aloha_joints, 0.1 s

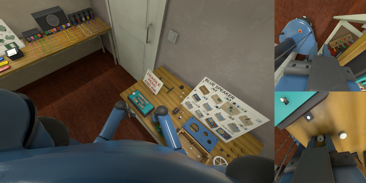R joints -23 -8 99 0 -91 -7, 358 -98 775, 0 0 -100, 50 -87 0, 34. L joints -10 -11 98 0 -86 79, 355 167 753, 0 0 -100, 93 -36 0, 20. Torso joints 732. Base. Camera 97 12 1642, 50 9 -86, 17 -98 0
[-0.178, -0.200, 1.706, -0.003, -1.503, 1.385, 0.21, -0.402, -0.148, 1.730, -0.002, -1.580, -0.118, 0.37, 0.732, 0.000, 0.000, 0.000]

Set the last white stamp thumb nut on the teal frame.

[-0.178, -0.199, 1.705, -0.003, -1.502, 1.385, 0.21, -0.403, -0.149, 1.728, -0.002, -1.576, -0.118, 0.34, 0.732, 0.000, 0.000, 0.000]
